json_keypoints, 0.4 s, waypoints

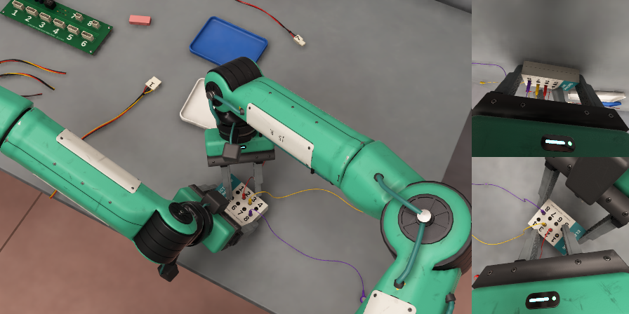R 554 -51 42, -45 -21 -87, -42 91 0, 40. L 521 -38 20, 56 -26 -79, 43 90 0, 89. Camera 219 -176 956, 39 16 -91, 32 -95 -3
{"right": {"points": [608.9, -25.9, 146.2, 567.1, -78.5, 42.4, 541.8, -23.8, 42.4]}, "left": {"points": [454.4, -6.8, 114.4, 544.7, 11.3, 20.0, 497.8, -87.6, 19.7]}}

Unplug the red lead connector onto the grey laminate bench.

{"right": {"points": [608.9, -25.8, 146.3, 558.7, -60.3, 42.4, 550.2, -41.9, 42.4]}, "left": {"points": [454.2, -6.6, 114.5, 542.5, 7.0, 20.1, 499.8, -83.0, 19.8]}}
